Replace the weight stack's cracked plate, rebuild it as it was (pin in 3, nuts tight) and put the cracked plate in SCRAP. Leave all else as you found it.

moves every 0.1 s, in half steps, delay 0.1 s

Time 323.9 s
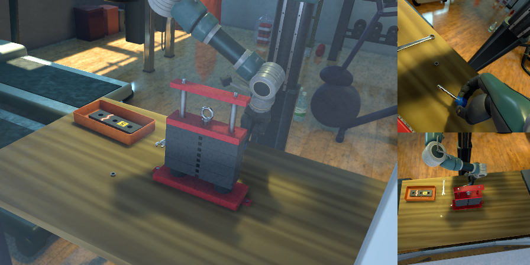C529 R539632469484595472513530595016t515532624i523562625m506564625r490542556l478542551e485535481

R458452508489426505500r500501499e473440495
R459456507488426503500e473436498
R463462505488426500500e467450511
R468468501490426499500e457472529
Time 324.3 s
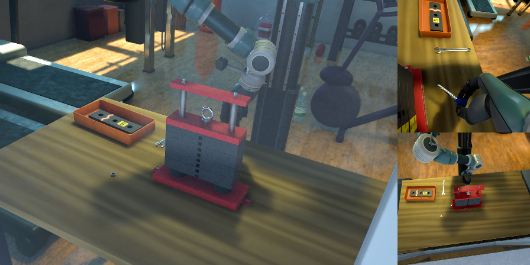C529 R530622469501591458461539583016t515532624i523562625m506564625r490543556l478542551e479524482

R475476497489428497500e447494547
R479482492489430497500e446508557
R486490492491440496500e458498545
R490494492492450495500e468492536
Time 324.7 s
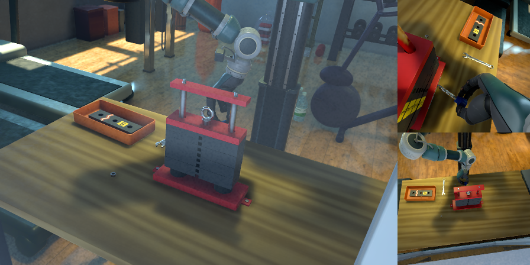C529 R525617468526587459426545549016t515532624i523562625m506564625r490543556l478542551e468522491

R495496489495464496500e474494530
R495498489496478498500e481502526
R495500484497490499500
R494500483
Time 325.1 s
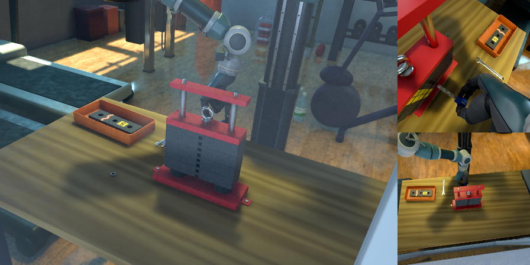C529 R524616466537585463418549529016t515532624i523562625m506564625r490543556l478542551e463521497

R496500486
hold
hold
hold
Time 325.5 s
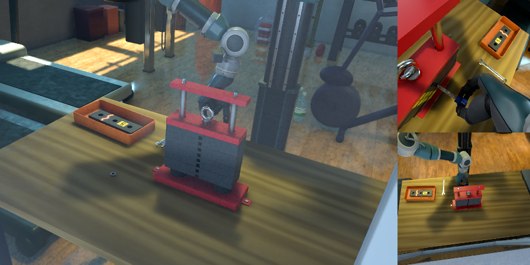C529 R523617464537585463418549529016t515532624i523562625m506564625r490543556l478542551e463520497

R502500499497496502500t501519493
R501500497495494503500
R499500494
R495500489
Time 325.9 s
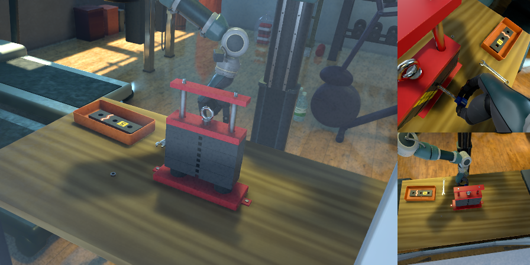C529 R523617463537585462416549526016t515532624i523562625m506564625r490543556l478542551e463520497

R494500483
R493498481
R492498479
R492498479
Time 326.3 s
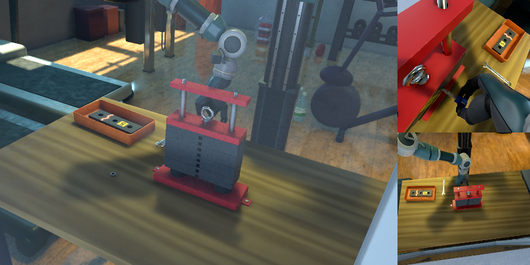C529 R521617459537585462416548526016t515532624i523562625m506564625r490543556l478542551e463520497

R492500479
R492498476
R492498476
R491498478
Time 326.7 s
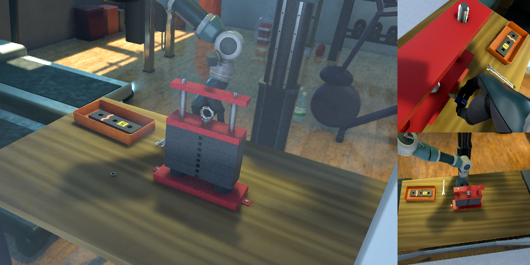C529 R518617454537585462416548526016t515532624i523562625m506564625r490543556l478542551e463518497

R492500479
R494500483
R496498490498500501500
hold
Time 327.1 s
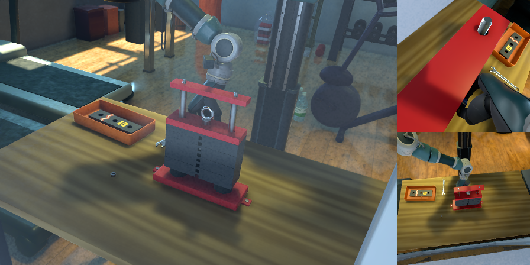C529 R516617450537585462416548526016t515532624i523562625m506564625r490543556l478542551e463518496

hold
R502500499
Rt500514495i499493498m500492497
Rt500505498i500498499m500497499
Rt500499500i500501500m500501500
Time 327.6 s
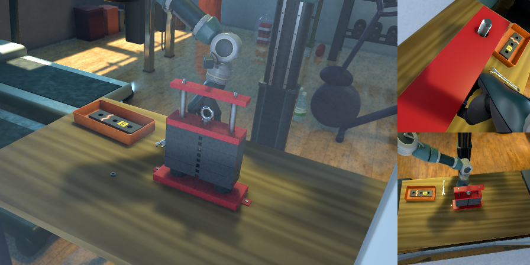C529 R516617450537585462416548526016t515532624i523562625m506564625r490543556l478542551e463518496

Ri500502500m500502500
Rt500499500i500503500m500502500
Rt500499500i500503500m500503500
Rt500494500i501507500m500505500r500499502l500499501
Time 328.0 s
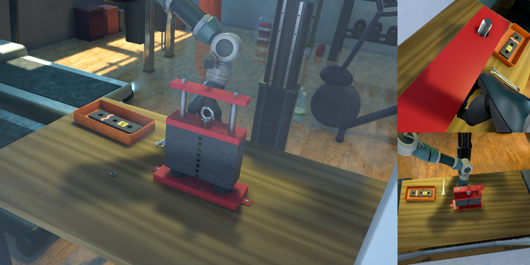C529 R516617450537585462416548526020t515530624i523563624m506566625r490543556l478542551e463518496

Rt500491500i501512501m500507500r500497503l500500503
Ri501514501m500505500r500498506l500499503
Ri501512501r500499504l501498506
R501500502i502510500
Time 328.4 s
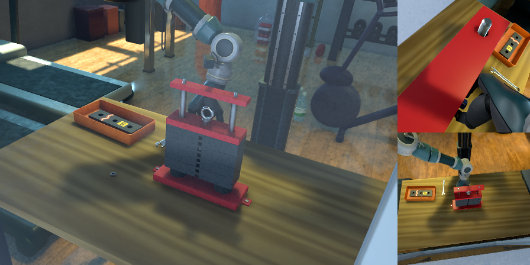C529 R516617450537585462416548526035t515522624i523571625m506573625r490540559l478541553e463518496

R504498507r500501504l500500503
R507496515i502506500r500500504l500500502e498496501
R513492525i501503501e498494501
R517488532i500495501r500500502
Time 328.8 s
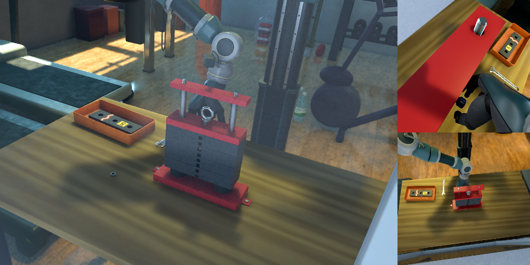C529 R517616451537585461416548526041t515520624i524580625m506573625r490541564l478540558e463518496

R515490528i499493500
R513494520i499493500
hold
R504498502
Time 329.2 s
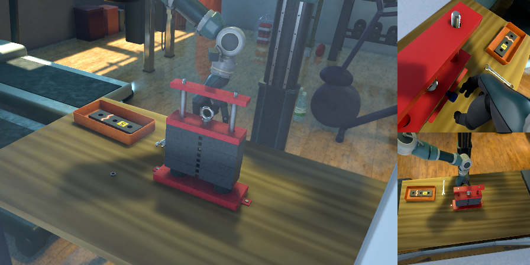C529 R519614457537584461416548525039t515520624i524575625m506573625r490540566l478539559e462517497

hold
hold
Rt500499500i500502500m500499500
Rt500492502i498510502m499491496
Rt500481502i496521501m499478480
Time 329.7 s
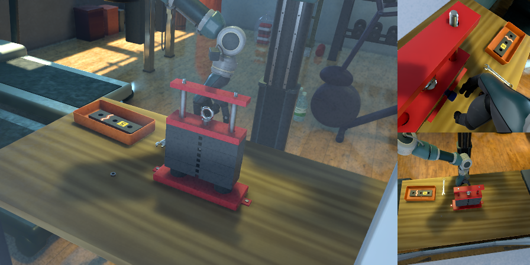C529 R519614457537585462416548525039t515520624i524574626m506573625r490541566l478539559e462517497

Rt501473499i495523499m500473461
Rt500476497i494521496m501482457
Rt500485497i495513497m501493472
Rm501498491
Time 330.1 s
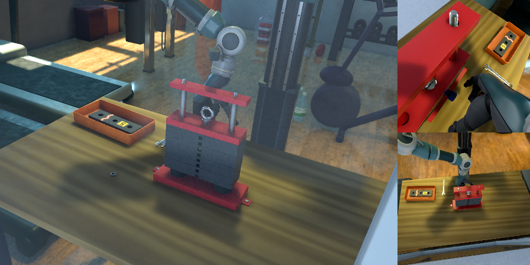C529 R519614457537585462416548525067t515491624i517602625m506544581r490541566l478539559e462517497

Rm500500497
hold
R504504510501502502500t501505502i500489502
R503512524505504504500t500511502i500488502m500500499
R502524537507506507500t500512501i500488501
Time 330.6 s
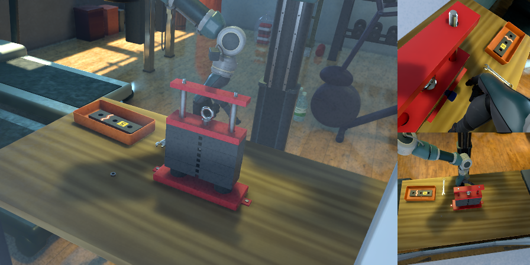C529 R519615457537585462416548526070t515488623i515603624m506544575r490541566l478539559e462517497

R502532544509506511500t500512500i500489492
R501538547512508511500i500489488
R499542548515510512500i501488483e508550509
R499542548515510512500t500500497i501490489e507552512
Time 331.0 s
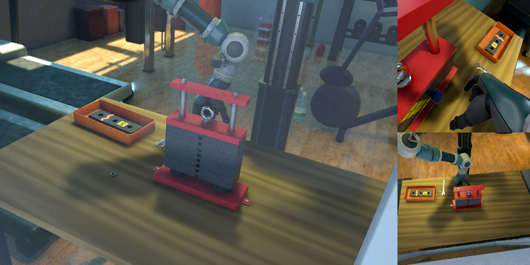C529 R519621466529589466415540533045t515504626i515584619m506544574r490541566l478539559e465523496

R498542549514510510500t500504493i501490494
R498540546514510510500t501511485i501490499
R498542546515510512500t501511484i501495500
R500542545517510513500t501510488i501495500
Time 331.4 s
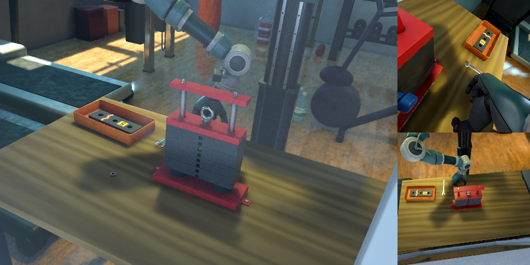C529 R518630476520594474415530543032t516510618i517571608m506544574r490541566l478539559e467533497

R501542547520512513500t500509495
R500540545523514514500t501510499e524544501
R499542543524516516500t500501500e523554514
R498540539523514514500t500502499i500494498m500500498r500500498l501500499e523550514
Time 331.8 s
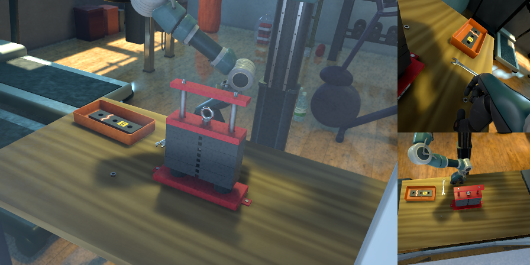C529 R517640487508599486417515554017t517523606i518566608m506544574r490541566l478539559e472541496

R500534531520512509500t500502500i500499500m500500501r499500500l501500501
R502522518512508504500m500500501
Rm500500501r500500501l500500501
R501502502501500502500t500503499i500497499m500500498r500500499l500500499
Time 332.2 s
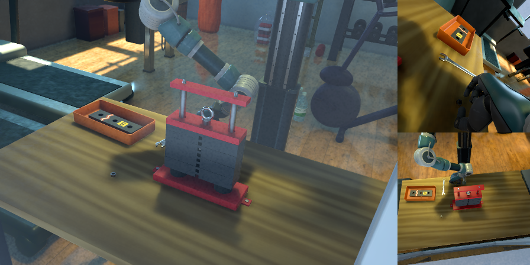C529 R516647494501600500422501562013t517526606i518564607m506543574r490540566l479539560e477549498

Rt501502500i500501500m500500499r501500500l500499500
Rm500500501l500499500
R503504501500498500500m500500501r500500501l500500501
R502514499500494500500
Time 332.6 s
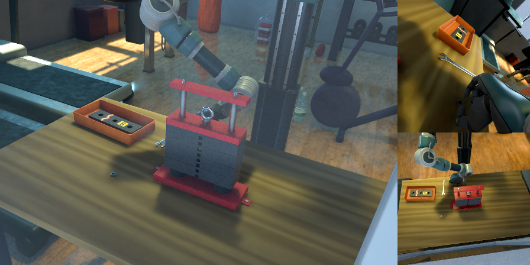C529 R516647494500600500422500562011t518528606i518565607m506543574r491540566l479539560e477550498

R502520499500494500500
R500520500
R501514502
hold
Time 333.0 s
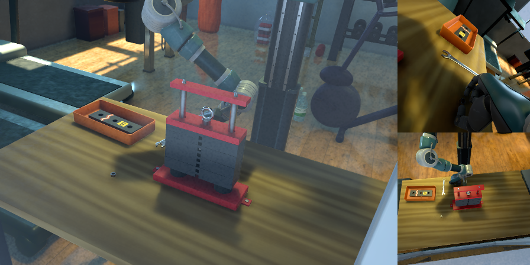C529 R516651493500600501420500560011t518528607i518566607m506543574r490540566l478539560e479551498

R503500501
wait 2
Rt500505500i500495501
hold
Ri500495500
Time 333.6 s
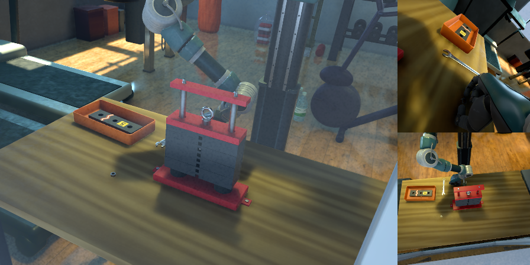C529 R515652493500600500420500560008t518531607i518564608m506543574r490540566l478539560e479552498

Ri501494500
Rt500501500i501494500
Rt500502500i501495500
Rt500500499i500499499r500500499l500500499
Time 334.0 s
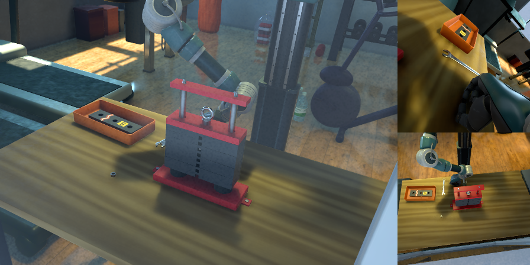C529 R515652493500600500420500560002t518533607i519558609m506543574r490540566l478539560e479552498

Rt500502497i500498497m500500498r500500498l501500498
Rt501505496i501495496m500500497r500500497l501500497
Rt501505497m500500497r500500497
R503496501t500505498i501494497m500500497r500500497l501500497
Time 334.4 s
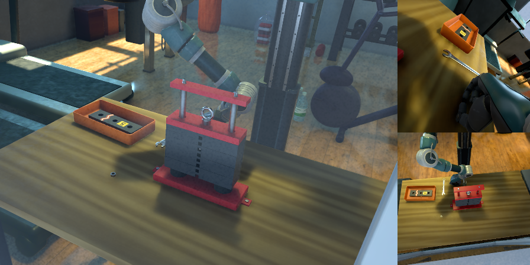C529 R515652493500600500420500560002t518534606i519558608m506543572r490540564l479539558e479552498

R503488501m500500497r500500497
R502480499500498500500m500500497r500500497l501500498
R502474496500496500500m500500497r500500497l500500498
R504460488500488500500
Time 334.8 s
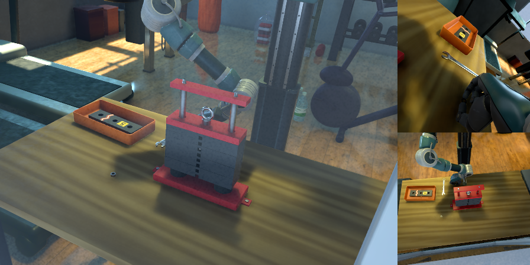C529 R516648493500600500419500558002t518534606i518558608m506543568r490540560l479539555e478550498

R507440477500478500500m500500497r500501497l500500498
R510420463500468500500
R512404452501458502500
R514392447501452502500i501493497m500501498r499501498l500501499
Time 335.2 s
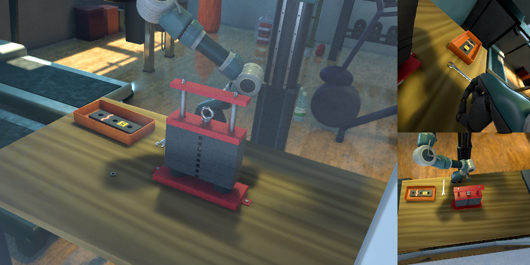C529 R517635487501600501410500543002t518534606i518558608m506543565r490541558l479539553e476543494

R516386443500450500500
R516386443500446500500
R516386443500444500500m500501499r500502499l500501499
R518388442500442500500
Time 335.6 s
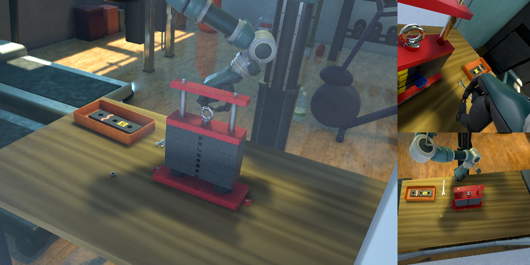C529 R519611475500600501400500506002t518534606i518558608m506544563r490542556l478540552e475526485

R518388439498438501500
R518392434498430501500
R517396430500420500500
R516410428500410500500e479390534
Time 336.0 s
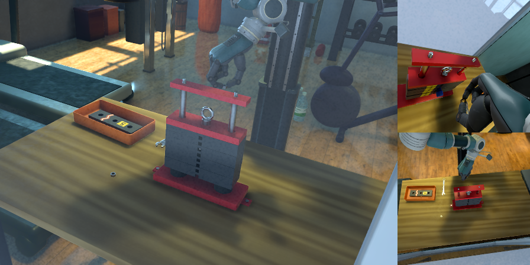C529 R522587461500600500409500458003t518534606i518558608m506545563r490543556l478541551e475503482

R516432428500400500500e470406550
R514456428500396500500e462434559
R512478429500394500500e459458559
R509494435499400498500e457494555
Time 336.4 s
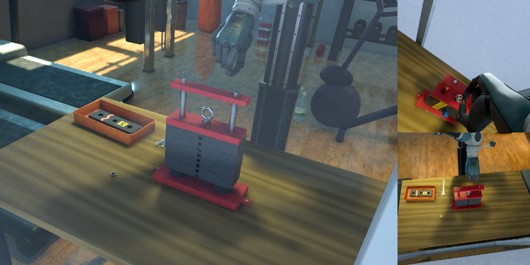C529 R525574445499600501461500408003t518534606i518558608m506545563r490543556l478541551e469483491

R507506444499412498500e453530549
R503512456499430498500e470532528
R501514468499450498500e488518510
R504516481499468498500e492516505
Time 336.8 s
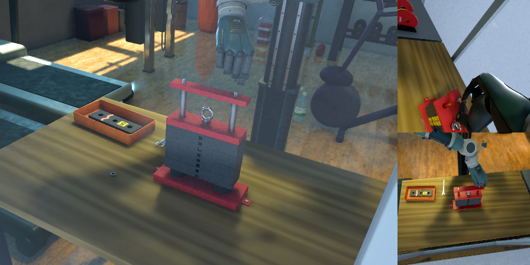C529 R526575434498600500519501402003t518534606i518558608m506545563r490543556l478541551e462485499

R505520492e490528504
R502516499e492528503
R501508502500500500500
hold
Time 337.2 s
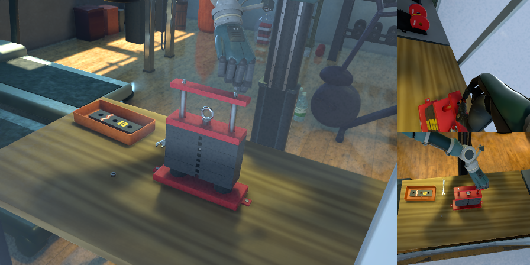C529 R526578432499600500529500404003t518534606i518558608m506545563r490543556l478541551e461489500

hold
R503500501
R503502501
R502506499
R503506498
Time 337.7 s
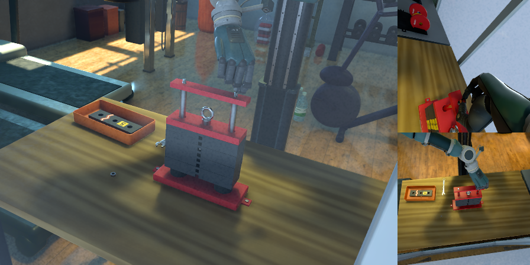C529 R526579432499600500529500404003t518534606i518558608m506545563r490543556l478541551e461489500

hold
R503500501
hold
hold
R503504501
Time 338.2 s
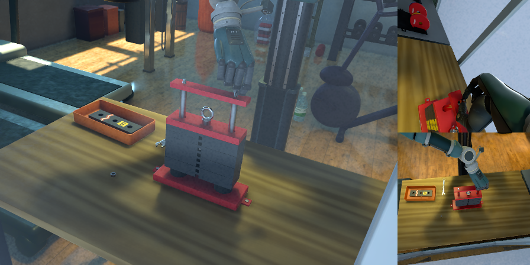C529 R526580432499600500529500404003t518534606i518558608m506545563r490543556l478541551e461490499

R503508501
R504510502
R504508502
hold
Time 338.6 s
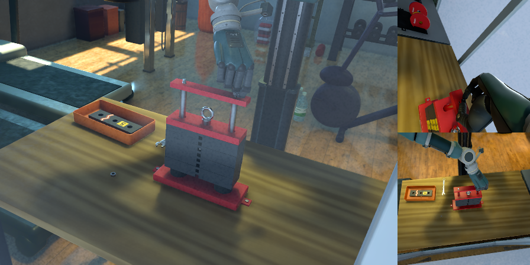C529 R526581432499600500529500404003t518534606i518558608m506545563r490543556l478541551e461491499

hold
R504504502500510500500t500506497i502492495l500501500
R502504503500524500500
R503504505500544500500
R503504505501564502500
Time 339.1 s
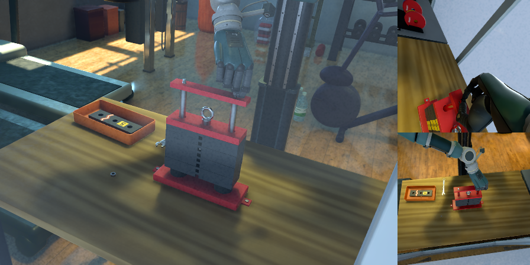C529 R526581432499600500521500402002t518534606i519558608m506545563r490543556l478542551e461493499

R505504504501586502500
R505504504500606500500e548532437
R505504504500614500500
R507504503500616500500
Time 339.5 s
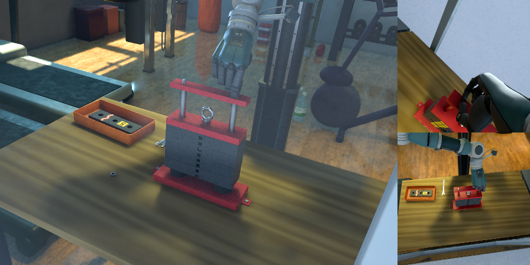C529 R526581432500600500463500407002t518534606i519558608m506545563r490543556l478542551e466500491

R507504503501616502500
R507504503501616502500e571524444
R507504503501616502500e570494449
R506504501501616502500e568474455
